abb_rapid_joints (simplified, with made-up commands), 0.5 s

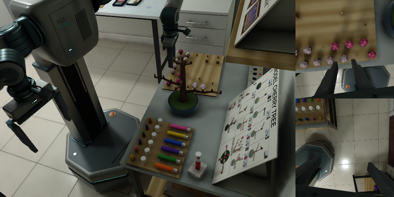R joints 98 80 -78 135 105 -103 57, 382 -399 288, 0 0 -100, 0 -100 0, 128. L joints 97 61 -118 136 76 -72 92, 410 300 87, 0 0 -100, 27 -96 0, 38. Torso joints 687. Camera 950 -577 868, -46 54 -71, 82 55 -11
T_ROB_R: MoveAbsJ [98.1,79.7,-78.0,135.0,105.3,-102.9,57.2], v10, fine, tool0;
T_ROB_R: g_MoveTo 128.0;
T_ROB_L: MoveAbsJ [97.4,61.5,-118.5,136.3,76.0,-72.3,91.9], v10, fine, tool0;
T_ROB_L: g_MoveTo 37.7;
Set_torso [687.0];

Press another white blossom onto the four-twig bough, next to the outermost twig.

T_ROB_R: MoveAbsJ [98.0,79.7,-78.0,135.0,105.3,-102.9,57.1], v10, fine, tool0;
T_ROB_L: MoveAbsJ [92.8,59.9,-121.1,133.4,70.3,-68.4,92.6], v80, fine, tool0;
